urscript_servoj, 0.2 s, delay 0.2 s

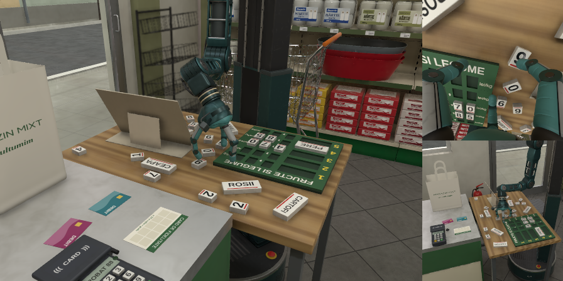R joints -42 -1 101 38 -80 125, 268 276 43, -9 3 -100, 16 -99 -5, 99, tips 0 -58 153, 50 29 153, -50 29 152. Torso joints 811. Base. Camera 777 1031 500, -49 -76 -42, -84 54 0
servoj([-0.7328, -0.0095, 1.7712, 0.6615, -1.3994, 2.1785])
rq_move(84)
set_thumb([0.000, -0.058, 0.153])
set_index([0.050, 0.029, 0.153])
set_middle([-0.050, 0.029, 0.152])
set_torso([0.811])
set_base([0.000, 0.000, 0.0000])

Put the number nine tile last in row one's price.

servoj([-0.7221, -0.0194, 1.8459, 0.4883, -1.3265, 2.3583])
rq_move(82)
set_thumb([0.000, -0.059, 0.153])
set_index([0.051, 0.029, 0.152])
set_base([0.000, 0.000, 0.0003])
